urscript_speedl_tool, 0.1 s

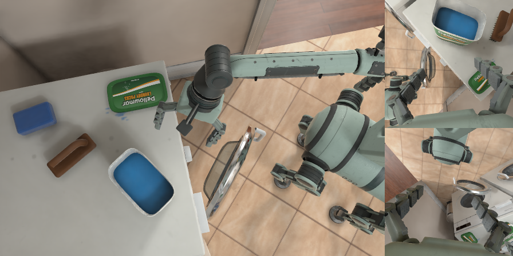R 424 664 328, 0 100 0, -54 0 -84, 116. L -22 706 174, -27 93 -27, -94 -19 29, 116. Camera 1730, 0 97 26, 100 0 0

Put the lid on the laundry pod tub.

speedl(in_tool([0.000, 0.000, 0.000, 0.00, 0.00, 0.00]), a=5) # right
rq_move(0) # right
speedl(in_tool([-0.098, 0.118, 0.062, -0.19, -0.03, 0.68]), a=5) # left
rq_move(0) # left
